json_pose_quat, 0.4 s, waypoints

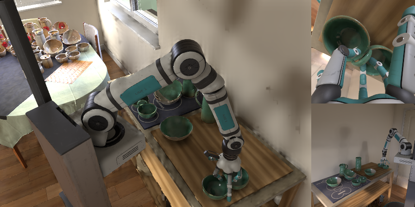R 431 -322 909, 0 0 -100, 85 -53 0, 31, tips 0 -23 146, 111 -36 130, 14 19 147, -14 19 147, -113 -37 129. Base. Camera -244 -666 1900, 51 60 -61, 73 -68 -6
{"arm": {"position": [0.431, -0.322, 0.909], "rotation": [0.000, 0.876, 0.482, 0.000], "gripper": 0.031, "thumb": [0.000, -0.023, 0.146], "index": [0.111, -0.036, 0.130], "middle": [0.014, 0.019, 0.147], "ring": [-0.014, 0.019, 0.147], "little": [-0.113, -0.037, 0.129]}, "base": [0.000, 0.000, 0.000]}

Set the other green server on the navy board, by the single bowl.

{"arm": {"position": [0.432, -0.320, 0.910], "gripper": 0.024, "thumb": [0.000, -0.020, 0.146], "index": [0.112, -0.036, 0.129], "middle": [0.011, 0.015, 0.147], "ring": [-0.011, 0.015, 0.147]}}
